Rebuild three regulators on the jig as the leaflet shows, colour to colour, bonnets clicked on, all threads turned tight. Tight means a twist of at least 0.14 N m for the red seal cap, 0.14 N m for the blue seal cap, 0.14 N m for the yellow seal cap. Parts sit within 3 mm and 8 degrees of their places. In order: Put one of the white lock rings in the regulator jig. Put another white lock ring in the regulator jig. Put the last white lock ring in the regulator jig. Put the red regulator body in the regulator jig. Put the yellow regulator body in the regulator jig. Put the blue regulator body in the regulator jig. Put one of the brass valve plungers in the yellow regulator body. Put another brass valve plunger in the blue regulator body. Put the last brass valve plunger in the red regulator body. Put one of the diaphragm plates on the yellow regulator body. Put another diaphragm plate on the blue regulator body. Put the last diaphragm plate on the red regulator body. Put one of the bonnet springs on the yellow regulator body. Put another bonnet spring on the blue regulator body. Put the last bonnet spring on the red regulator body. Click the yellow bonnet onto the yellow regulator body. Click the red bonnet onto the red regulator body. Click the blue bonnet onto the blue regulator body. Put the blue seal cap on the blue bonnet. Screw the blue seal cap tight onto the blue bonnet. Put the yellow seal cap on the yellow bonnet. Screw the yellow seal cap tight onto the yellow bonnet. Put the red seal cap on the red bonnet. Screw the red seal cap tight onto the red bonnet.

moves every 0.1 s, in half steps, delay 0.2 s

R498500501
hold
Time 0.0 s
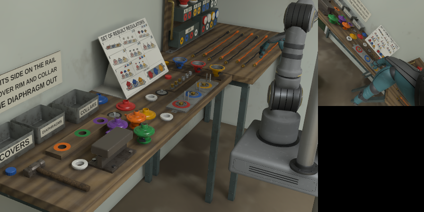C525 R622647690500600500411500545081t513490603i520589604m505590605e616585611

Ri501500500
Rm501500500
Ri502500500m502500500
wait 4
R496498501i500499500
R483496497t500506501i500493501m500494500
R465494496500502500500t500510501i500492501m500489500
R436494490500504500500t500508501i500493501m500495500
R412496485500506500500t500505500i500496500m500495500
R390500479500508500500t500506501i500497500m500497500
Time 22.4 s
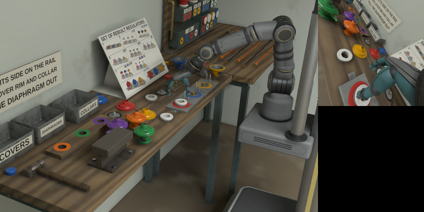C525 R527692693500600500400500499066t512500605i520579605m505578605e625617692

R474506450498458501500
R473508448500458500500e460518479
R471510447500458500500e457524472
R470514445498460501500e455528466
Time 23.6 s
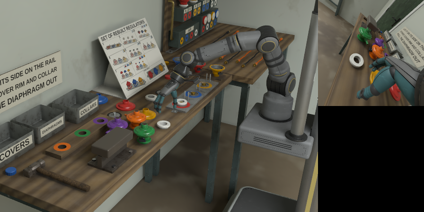C525 R516699672500600500415500448066t512500605i520579605m505578605e610626683

R499484496500510500500
R497470490500518500500e518500480
R495458476500530500500
R495458469500538500500
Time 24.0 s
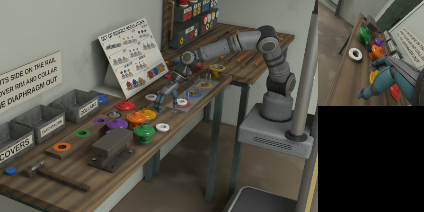C525 R516696671500600500413500451066t512500605i520579605m505578605e612625682

R493460463500544500500
R492464461500544500500
R492468461500544500500
R494470460498544501500
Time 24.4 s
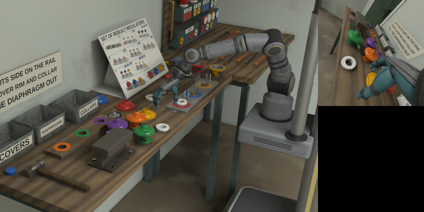C525 R515689664501600500403501477066t512500605i520579605m505578605e616628674

R494472460498546501500
R492478459498546501500
R492490459501544502500
R492504459500544500500
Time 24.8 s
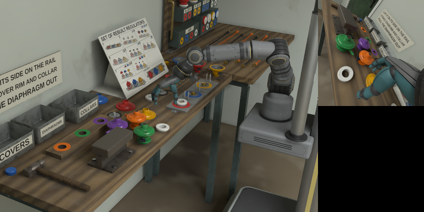C525 R513685658500600499400500501066t512500605i520579605m505578605e618635664

R495524469500544500500
R495540479500544500500
R499556491500544500500
R499560498500542500500
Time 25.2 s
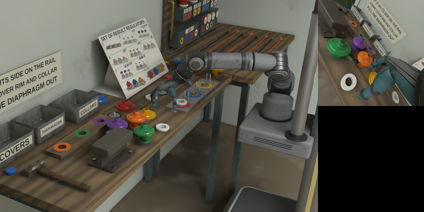C525 R512688651500600500404500528066t512500605i520579605m505578605e616645656

R498552501498530501500
R500538503500518500500
R500520503
R501510502500502500500
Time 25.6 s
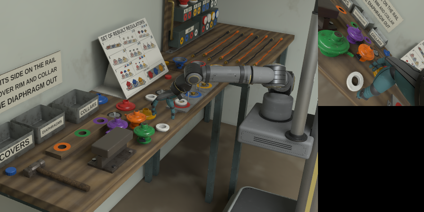C525 R512697651500600500412500547066t512500605i520579605m505578605e615653652

R500502503
hold
hold
R498510494
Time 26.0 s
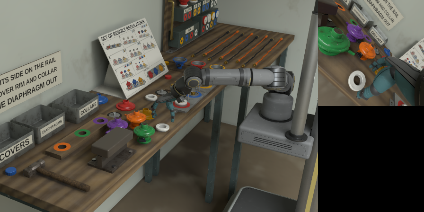C525 R512698651500600500412500548066t512500605i520579605m505578605e615654652

R497522485
R497536485
R499540491
R500536500
R500524500
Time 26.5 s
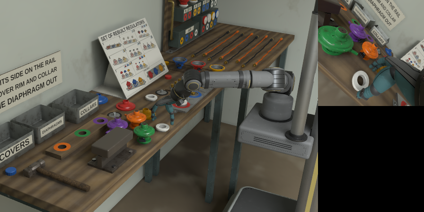C525 R512703648500600500412500548066t512500605i520579605m505578605e614656651

R500512503
hold
R500500503
hold
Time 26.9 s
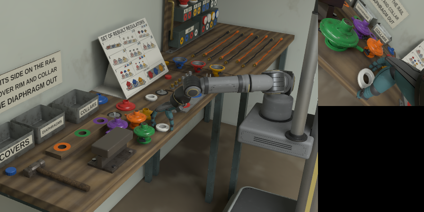C525 R512707648500600500412500548066t512500605i520579605m505578605e614658650

hold
Rt500504500i500495500m500495500
hold
Rt500504500i500495500m500495500
Rt500504500i500495500m500495500
Rt500504500i500495500m500495500
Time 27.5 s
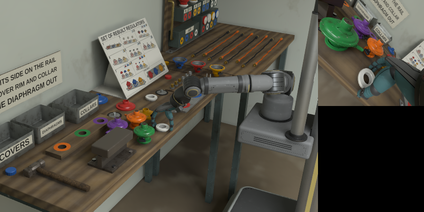C525 R512707648500600500412500548058t512503605i520574605m505574605e614658650

Rt500504500i500495500m500495500
Rt500504500i500495500m500495500
Rt500499500i500495500m500498500
Rt500503500i499499500
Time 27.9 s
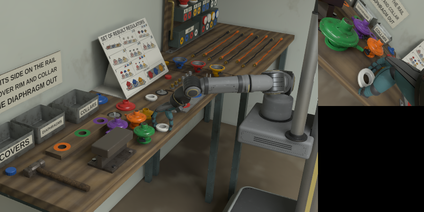C525 R512707648500600500412500548049t512506605i520568605m505568605e614658650

Rt501511500i499497500m500496499
Rt501519498i499494499m500493498
Rt501519498i499492499m500492498
Rt501519498i499490499m500491498e498492504
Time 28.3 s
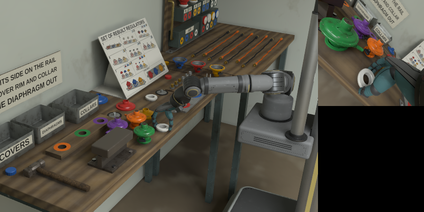C525 R512707648500600500412500548047t513508605i520568605m505568605e614658650

Rm500490498e495478511
Re493466517
Re492464520
R501486502
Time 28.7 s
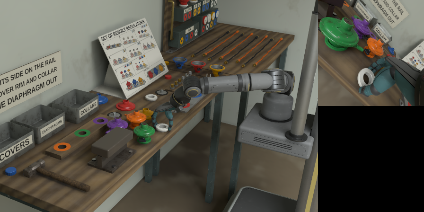C525 R512707648500600500412500548047t513508605i520568605m505567605e613654652

R501470502
R500444503
R498422501
R500398503
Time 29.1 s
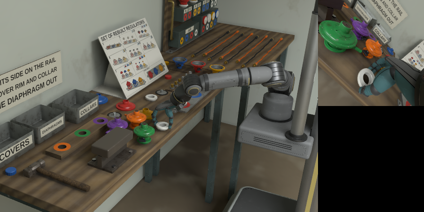C525 R512703648500600500412500547047t513508605i520567605m505567605e613650654

R501384504
R512396526
R523420555e524448527
R536458588
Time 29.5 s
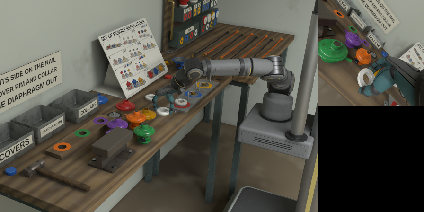C525 R513683650500600500412500548047t513508605i520567605m505567605e613645658

R543488604t500519497m500491498
R550510614
R551518616
R550520617
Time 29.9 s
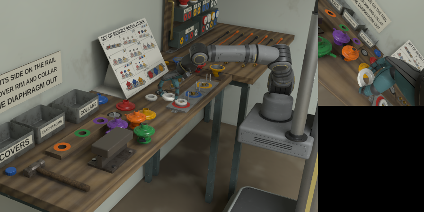C525 R519680666499600499412500547047t512508605i520568605m505567605e622634663

R550518617
R548518618e535452556
R550516617e533450570
R550518617e530454572
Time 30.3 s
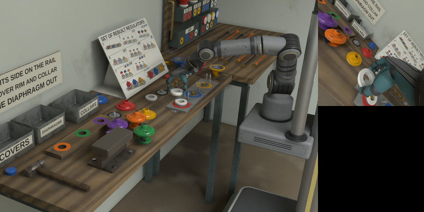C525 R528683686499600499412500547047t512508604i520567605m505567605e630626670

R549518615
R549518615
R549520615
R549524615
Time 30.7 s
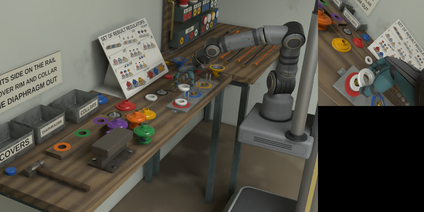C525 R537686706499600499412500547047t512508604i520567605m505567605e636619682

R549528613
R541534598
R534540581
R521538554
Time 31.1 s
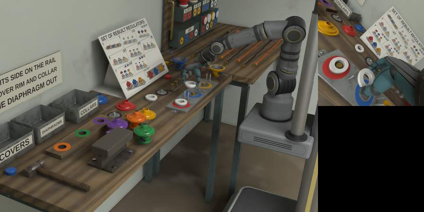C525 R546692727500600499412500547047t512508604i520567605m505567605e638616690

R512530531
R505518511
R502510503
R500504503
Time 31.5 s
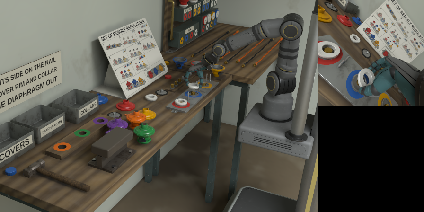C525 R548697733500600500412500547047t512508604i520567605m505567605e637615695

R500502503
hold
hold
hold
R498510501
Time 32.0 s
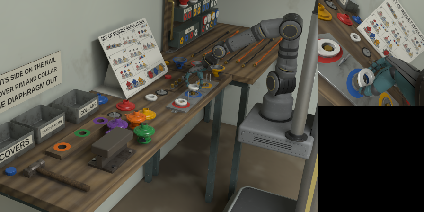C525 R549698733500600500412500547047t512508604i520567605m505567605e637615695

R497522502
R497528502
R497526502
R498522501
R498518501
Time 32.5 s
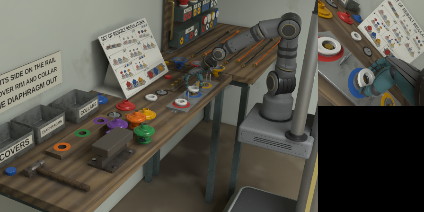C525 R548701733500600500412500547047t512508604i520567605m505567605e635615697

R498512501
R500508500
R501504502
hold
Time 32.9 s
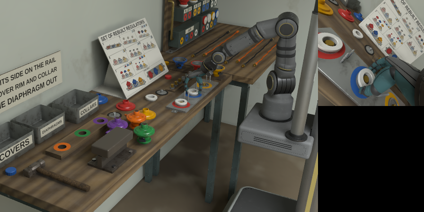C525 R548704733500600500412500547047t512508604i520567605m505567605e633615698

hold
Rt500509499i500495499m500495499
R498498501t500501500i500500501m500499500
Rt500499500i500501500m500501500
R498494501t500499500i500502500m500502500
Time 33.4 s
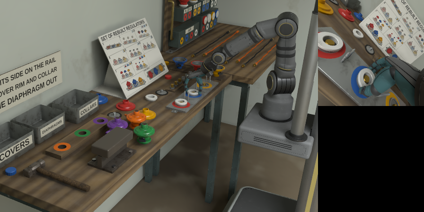C525 R548705733500600500412500547047t512507604i520567605m505567605e633615698

R500482503t500499500i500502500m500502500
R496464501t500498500i500503500m500503500
R479442495500498500500t500493500i500509500m500509500
R462432488500494500500t501494500
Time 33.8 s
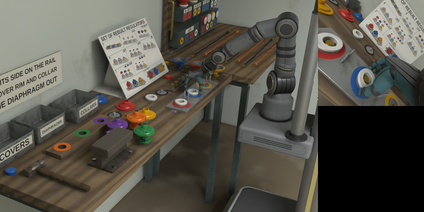C525 R548703733500600500412500547052t512506604i520570606m505570605e634615697

R448448486499494498500
R445474485499492498500
R445496485500494497500
R442496485500494500500e476504621
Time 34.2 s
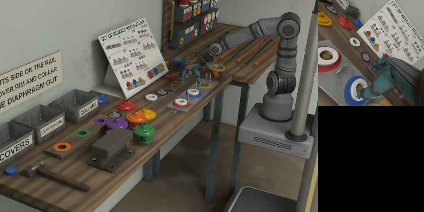C525 R541693731500600500411501545066t513500604i520578606m505578605e633615700

R427492481500492503500e462518638
R404496476500488503500t500501500
R383508468501486502500
R374514465501486502500
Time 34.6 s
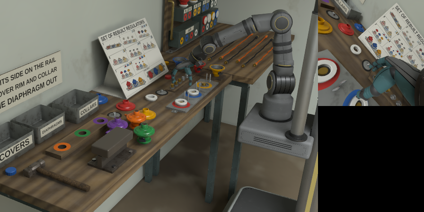C525 R530692728501600499409501541066t513499604i520578606m505578605e626617722

R379518466501488502500
R396522472501490502500
R420524478
R451524486501496502500
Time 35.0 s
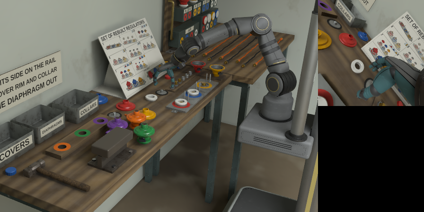C525 R509694722501600499406501534066t513500604i520579606m505578605e607628731

R473518493
hold
hold
hold
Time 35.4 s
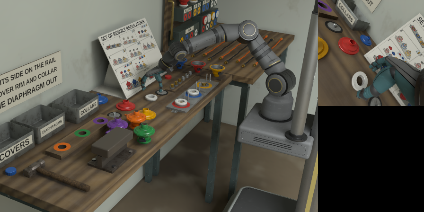C525 R500699719501600500405500531066t513500604i520579606m505578605e600633731

hold
R502518503
R502536503
R502548503
R500540503
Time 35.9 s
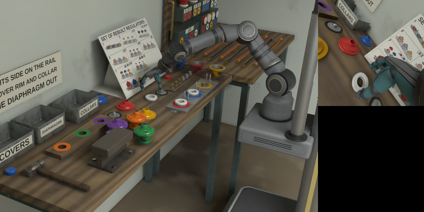C525 R500700719500600500405500531066t513500604i520579606m505578605e599633731

R501526502
R500512503
hold
hold
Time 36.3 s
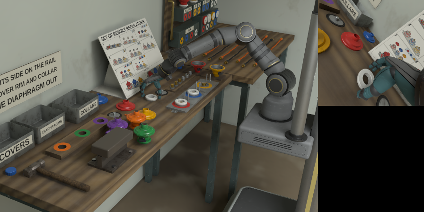C525 R500707719500600500405500531066t513500604i520579606m505578605e598635731

hold
Rt500504500i500498500m500497500
Rt500506500i500496500m500495500
hold
Rt500505500i500496500m500495500
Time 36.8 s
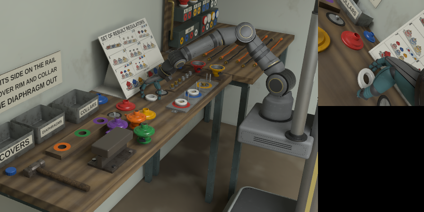C525 R500707719500600500405500531061t513503604i520577606m505576605e598635731

Rt500505500i500496500m500495500
Rt500505500i500496500m500495500
Rt500505500i500496500m500495500
Rt499500500i500496500m501500500
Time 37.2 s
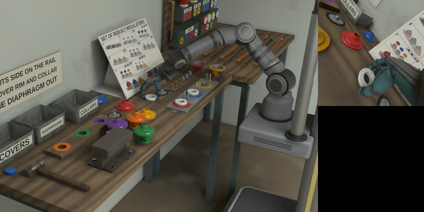C525 R500707719500600500405500531050t513508604i520572606m505571605e598635731

Ri500496500m500501500
Rt500505500i500499500m500498500
Rt501513499i499497500m500494499
Rt502520497i499493499m500491498
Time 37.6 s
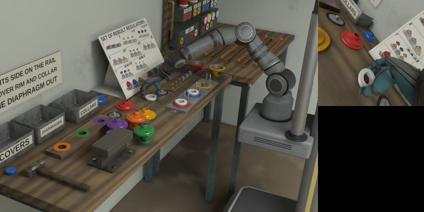C525 R500707719500600500405500531050t512508604i520570606m505571605e598635731

R501496502i499492499m500491498
R501484502t501519497i499490499m500489498
R505468504
R519448513498498501500e530480511
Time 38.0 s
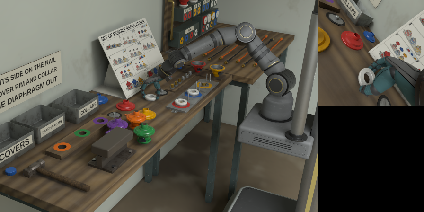C525 R500707719500600500405500531046t513511604i520570605m505570605e598635731

R540440525498496501500e551468515
R567448545500494500500e576456519
R589462559500494500500
R602474570500494500500
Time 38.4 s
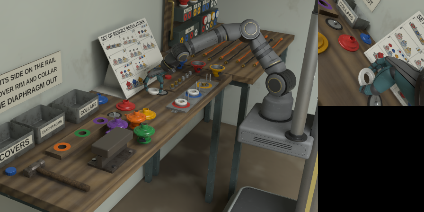C525 R506697723499600500404500529046t513510604i520569605m505569605e606629733

R606478572499492498500
R606480572499492498500e606468503
R606478572499490498500e606480510
R606480572499490498500e607494519
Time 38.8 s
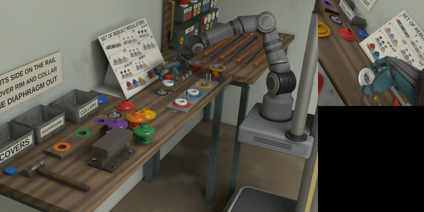C525 R524693735499600500403499525046t513510604i520569605m505569605e625621733

R606478572499490498500e610510529
R606478572499492498500e614524539
R606478572500492500500
R606490572500492500500
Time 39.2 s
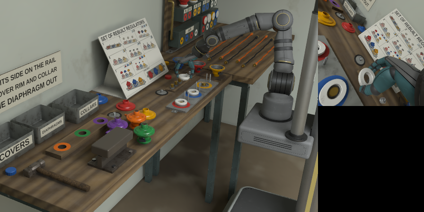C525 R542689747500600499402500520046t513510604i520569605m505569605e644622737

R601508568500492500500
R579532554499494498500
R554550537499494498500
R528552519
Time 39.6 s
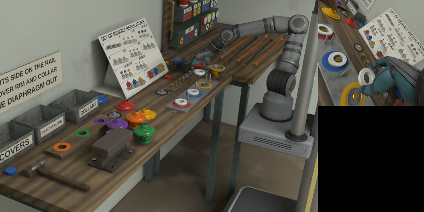C525 R561691760499600500401499515046t513510604i520569605m505569605e662629743

R511538509
R502520503
R498510501
hold
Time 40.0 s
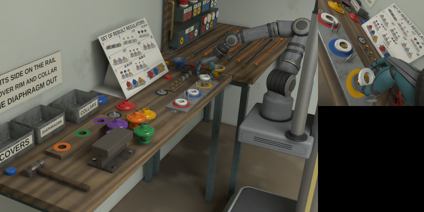C525 R564697762500600499401500514046t513510604i520569605m505569605e664632744

R500502500
hold
hold
R498500501
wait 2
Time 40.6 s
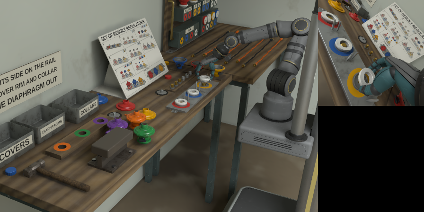C525 R564698762500600499401500514046t513510604i520569605m505569605e664632744

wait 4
R499500498
hold
hold
hold
R498512501
R498522501502500499500
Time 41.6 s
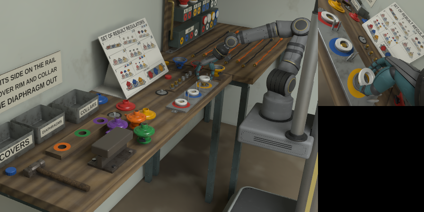C525 R564698761500600499401500514046t513510604i520569605m505569605e664631744

R498528501
R498524501
R498520501
R498516501
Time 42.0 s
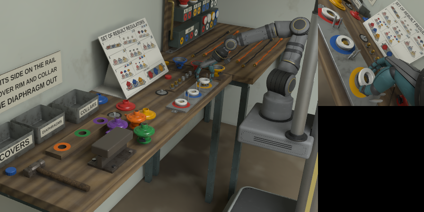C525 R564703762500600500401500514046t513510604i520569605m505569605e662631745

R498512501
R500510500
R500506500
hold
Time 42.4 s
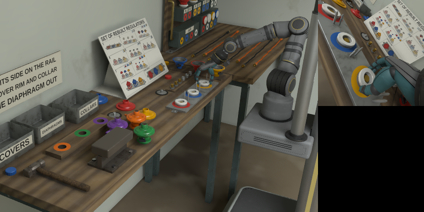C525 R563705762500600500401500514046t513510604i520569605m505569605e661631745

hold
R500502500t500509499i500495500m500495499
R500500500t500501500i500500501m500499500
R500498500t500499500i500501500m500501500
R500494500t500499500i500502500m500502500
R500482503t500498500i500502499m500502500
R503464508500496500500t500498500i500503500m500503500
R512444523500490500500t500491500i500508500m500508500
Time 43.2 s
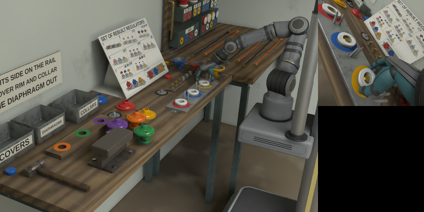C525 R564704761500600500401500514051t513508604i520571606m505572605e662631745

R524430547500482500500t500487500i500513500m500513500
R539432575500476500500t500484499i499514499m500515500
R552442596500470500500
R559456606500468500500
